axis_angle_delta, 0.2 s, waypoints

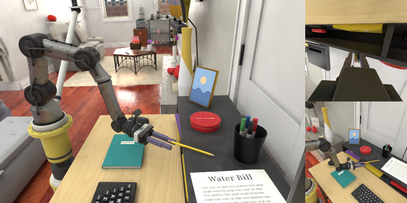R 509 -116 101, 87 -48 -7, 48 88 0, 24. Camera 502 -715 562, -8 90 -43, 100 6 -5

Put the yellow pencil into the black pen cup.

position: 0.1 -0.1 0.2; rotation: 0.52 0.85 0.00 5.8
